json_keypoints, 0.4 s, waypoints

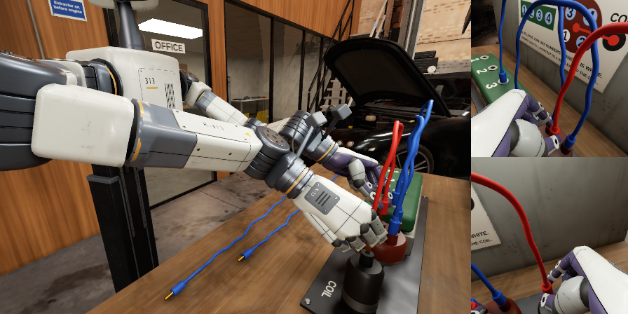R 677 -202 967, 55 44 -71, 63 -77 1, 2, tips 14 35 124, 16 59 126, 7 46 63, -10 43 56, -22 42 51. L 715 -89 972, 47 -51 -73, -71 -70 3, 2, tips 17 -35 124, 17 -59 125, 7 -45 63, -10 -43 56, -22 -42 51. Base. Camera 582 -568 1202, -34 89 -30, 94 35 -3
{"right": {"points": [610.8, -254.1, 1052.8, 669.4, -192.9, 967.1, 683.6, -210.3, 967.3], "thumb": [14.1, 34.8, 124.5], "index": [15.6, 59.0, 125.6], "middle": [6.8, 45.6, 62.6], "ring": [-9.9, 43.3, 55.7], "little": [-21.9, 42.2, 50.6]}, "left": {"points": [658.6, -28.4, 1058.8, 706.9, -96.7, 972.1, 722.3, -81.6, 971.4], "thumb": [16.5, -35.3, 123.7], "index": [16.9, -59.2, 124.5], "middle": [6.8, -44.7, 62.5], "ring": [-10.4, -43.3, 56.0], "little": [-21.9, -42.1, 51.1]}, "base": [0.0, 0.0, 0.000]}

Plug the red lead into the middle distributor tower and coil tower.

{"right": {"points": [610.7, -254.0, 1052.9, 669.9, -193.7, 967.2, 682.8, -209.4, 967.4], "thumb": [15.3, 49.8, 119.5], "index": [18.1, 43.3, 119.8], "middle": [6.8, 45.7, 62.8], "ring": [-10.0, 43.6, 55.6], "little": [-21.4, 41.8, 50.9]}, "left": {"points": [653.2, -33.1, 1058.6, 707.3, -94.8, 970.4, 721.5, -80.8, 971.7], "thumb": [18.5, -62.1, 111.8], "index": [20.7, -32.3, 110.7], "middle": [6.8, -44.7, 63.0], "ring": [-10.2, -43.3, 55.8], "little": [-21.2, -41.3, 51.7]}}
